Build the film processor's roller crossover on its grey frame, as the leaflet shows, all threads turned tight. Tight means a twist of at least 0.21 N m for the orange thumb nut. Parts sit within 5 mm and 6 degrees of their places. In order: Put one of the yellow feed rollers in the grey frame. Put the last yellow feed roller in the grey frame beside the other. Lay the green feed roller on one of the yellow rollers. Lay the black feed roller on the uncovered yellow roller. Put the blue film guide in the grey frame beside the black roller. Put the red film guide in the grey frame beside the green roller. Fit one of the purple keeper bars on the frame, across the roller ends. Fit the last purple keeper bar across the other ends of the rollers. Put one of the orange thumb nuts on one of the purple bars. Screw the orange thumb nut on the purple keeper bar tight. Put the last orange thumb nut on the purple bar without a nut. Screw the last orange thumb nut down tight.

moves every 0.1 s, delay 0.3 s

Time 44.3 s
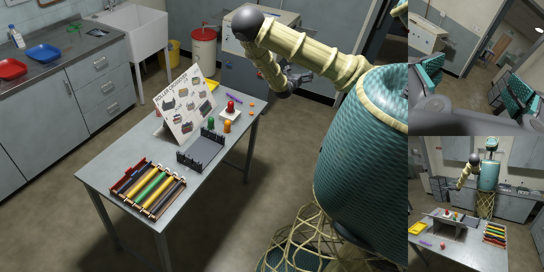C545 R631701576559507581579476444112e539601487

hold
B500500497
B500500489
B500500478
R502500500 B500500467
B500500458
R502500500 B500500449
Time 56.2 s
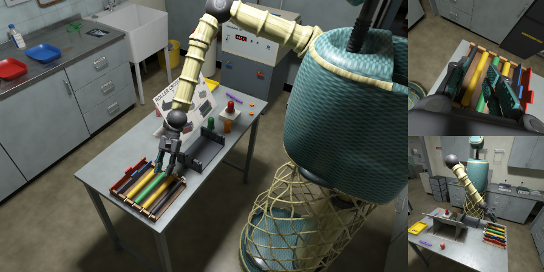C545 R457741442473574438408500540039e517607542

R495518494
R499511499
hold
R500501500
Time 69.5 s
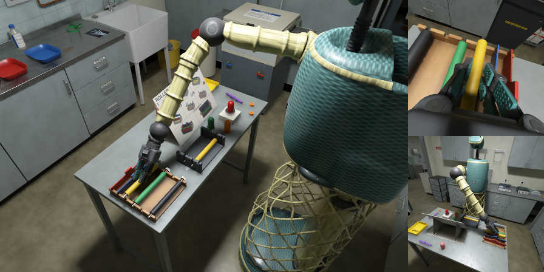C545 R429759448461572443417499556024e511629535

R530474528
R534475530
R537477531
R537479532
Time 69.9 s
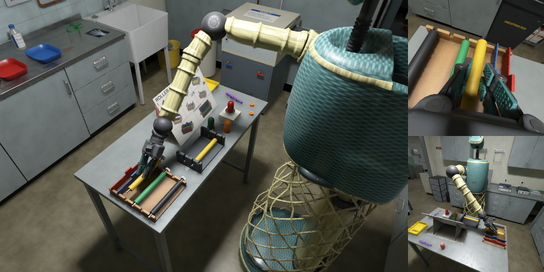C545 R434754453461573444417499556024e514625546

R538483534
R539487535
R539491535
R540494535
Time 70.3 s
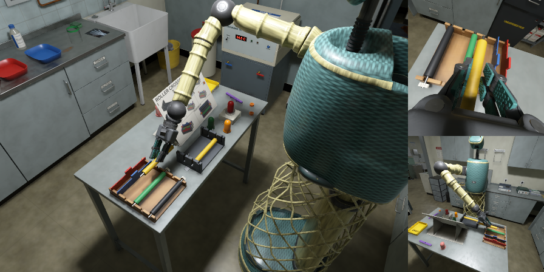C545 R450743467460572444417499556024e525620570

R539497535
R539500535
R538503534
R536508532
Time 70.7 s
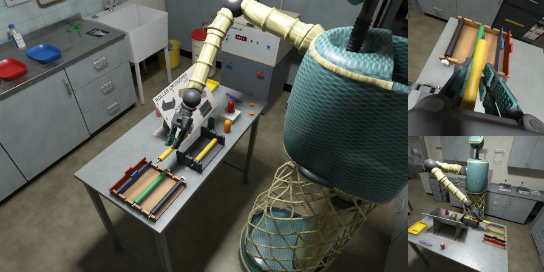C545 R467739482461572443417499556024e539619590

R533513529
R527519522
R518523515
R510521508
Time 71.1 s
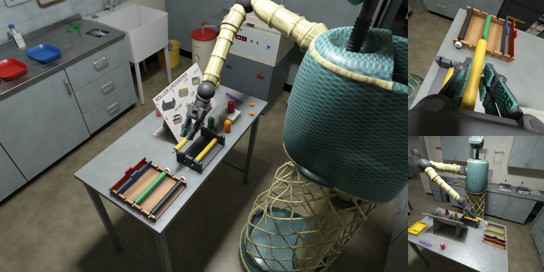C545 R483740497461572443417499556024e555621607

R503515503
R501507500
R501502499
hold
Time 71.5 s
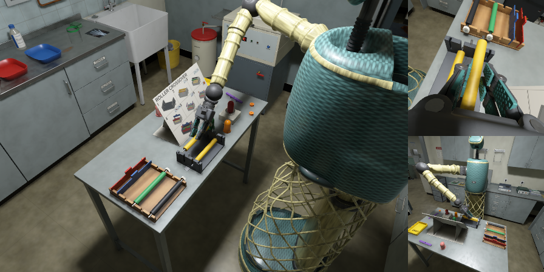C545 R492748504461572443417499556024e563630614

hold
R500501500
R500502499
R500506499
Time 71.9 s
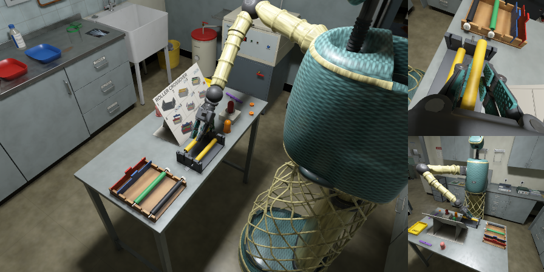C545 R492751504461572443417499556024e563632615

R500511499
R500516500
R500520501
R500520501
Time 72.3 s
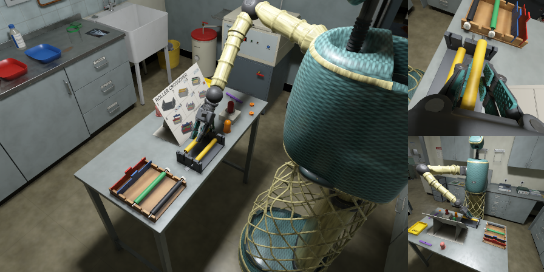C545 R492753504461572443417500556024e563633615

R500519500
R500514500
R500510499
hold
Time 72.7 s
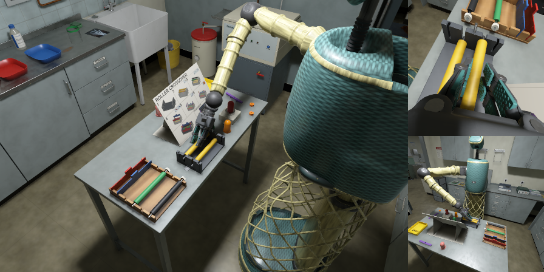C545 R492761504462572443417500555024e563642615

hold
hold
hold
R500500500500500500512
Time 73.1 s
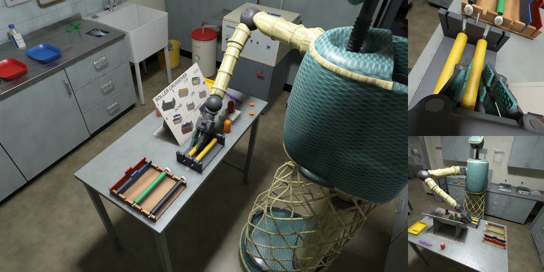C545 R492766504461572443417499556024e563647615

hold
hold
hold
R500495500
R500485500
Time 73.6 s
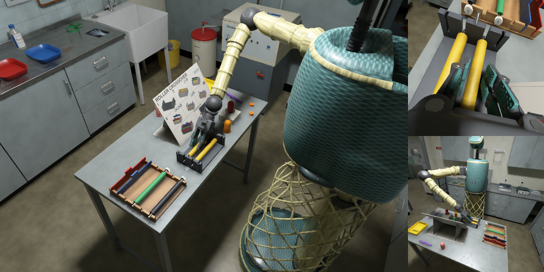C545 R492766504461572443417499556037e563647615

R498474498
R495464493
R489460486499500500500
R481462477499500501500
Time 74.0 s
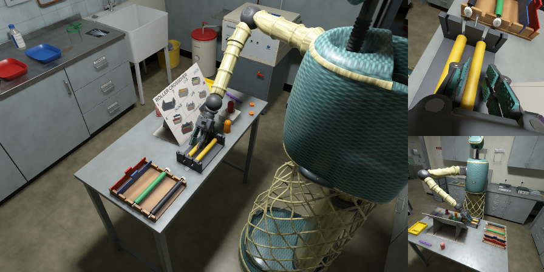C545 R492763505461572443417499556036e563644615

R475468470498500501500
R472473466497500501500
R470478464497500502500
R469482462498500502500
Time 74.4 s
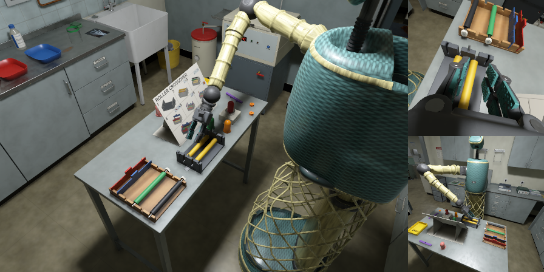C545 R487747499460571442417499556036e559630611

R468485461497500502500
R467490460497500502500
R467495461497500503500
R467499461497500503500
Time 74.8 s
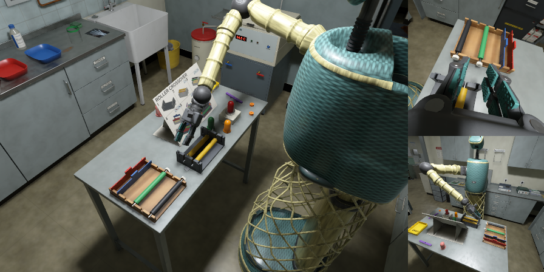C545 R474737483459569440417500556036e547626600

R468505462497500502500
R467510461497501502500
R469517464497501502500
R472522468497500503500
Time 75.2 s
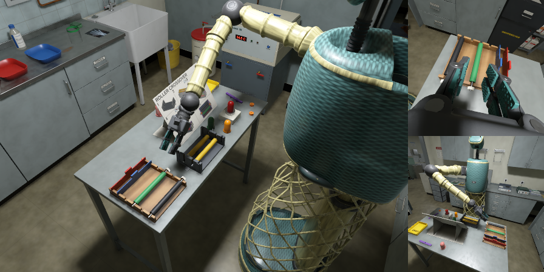C545 R459734466457565437417500555036e535630588

R478526475
R486529484
R493526492499501501500
R498520497
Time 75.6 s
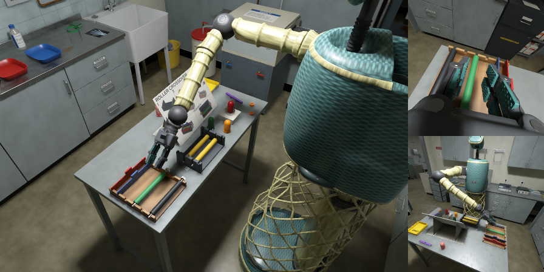C545 R446741450456561434417500555036e525642574

R499512501
R500505501
hold
hold
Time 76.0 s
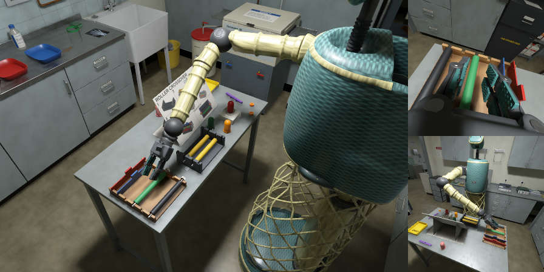C545 R441751445455560433417500556036e523655569

R500500501
hold
hold
R500500500
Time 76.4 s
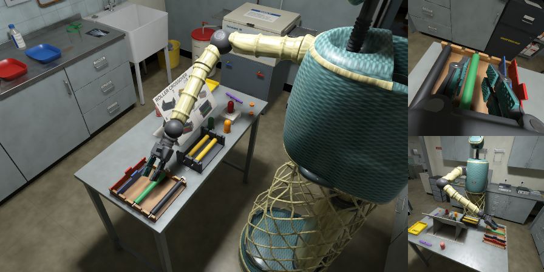C545 R441753445455559433417499556036e523656569

hold
R500500501
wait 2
R501509499
R501518499
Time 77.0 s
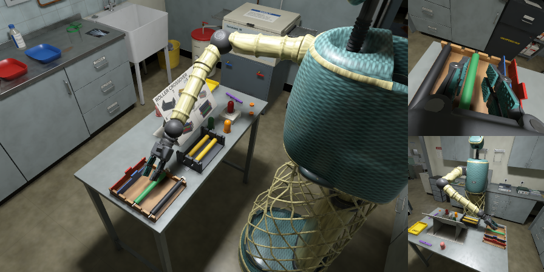C545 R441753445455559433417499556036e523656569

R500524499
R500526500
R501522500
R501515499
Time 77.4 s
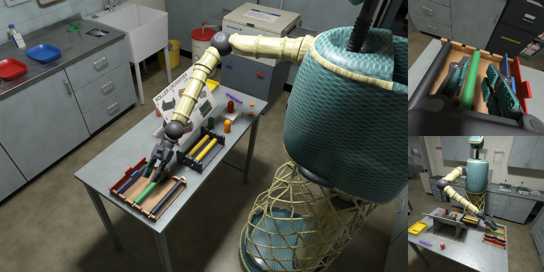C545 R442757445455559433417499556036e523660569

hold
R500502500
hold
R500500500500500500464
